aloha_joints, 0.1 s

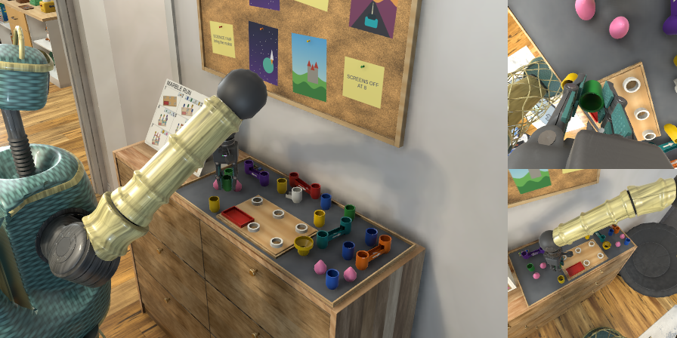R joints 133 16 46 107 -53 -56 18, 690 13 111, 0 1 -100, 71 -71 0, 32. Torso joints 670. Base. Camera -244 -1204 1026, 57 66 -49, 75 -67 -3
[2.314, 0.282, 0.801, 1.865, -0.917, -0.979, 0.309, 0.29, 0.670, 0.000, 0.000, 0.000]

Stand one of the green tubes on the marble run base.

[2.318, 0.350, 0.771, 1.851, -0.933, -1.010, 0.239, 0.00, 0.670, 0.000, 0.000, 0.000]
